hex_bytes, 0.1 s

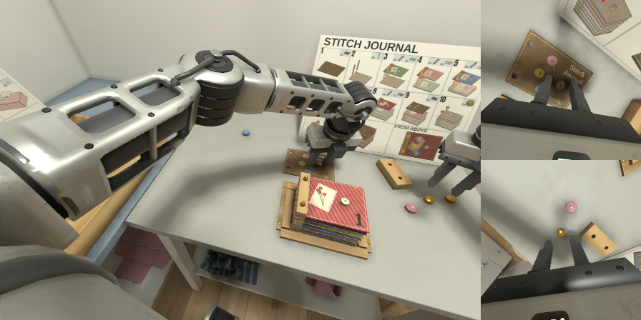R 458 375 283, 0 100 0, -83 0 56, 34. L 219 419 401, -1 98 17, 100 0 8, 34. Base. Head 25 46. Camera 438, 0 72 70, 100 0 0

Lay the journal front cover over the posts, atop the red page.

800800800800800800B11801800805800800800FF6800800800800800
